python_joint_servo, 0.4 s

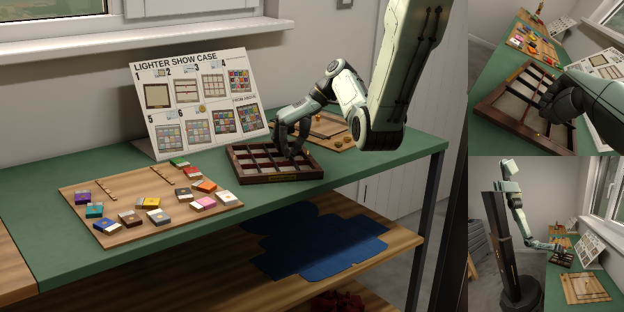R joints 82 17 85 43 -103 -86, 286 -441 40, 9 2 -100, 97 24 9, 0, tips 20 46 148, 30 64 150, 8 64 150, -14 52 67. Torso joints 684. Base. Camera 339 965 629, 7 -91 -40, -100 -8 1
arm.servo_j([1.429, 0.302, 1.483, 0.759, -1.792, -1.501])
arm.gripper.move(0.000)
arm.move_thumb(0.020, 0.046, 0.148)
arm.move_index(0.030, 0.064, 0.150)
arm.move_middle(0.008, 0.064, 0.150)
arm.move_ring(-0.014, 0.052, 0.067)
torso.move(0.684)
base.move(0.000, 0.000, 0.000)

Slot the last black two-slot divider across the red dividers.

arm.servo_j([1.425, 0.313, 1.457, 0.754, -1.790, -1.501])
arm.move_thumb(0.022, 0.058, 0.145)
arm.move_index(0.029, 0.057, 0.148)
arm.move_middle(0.007, 0.058, 0.147)
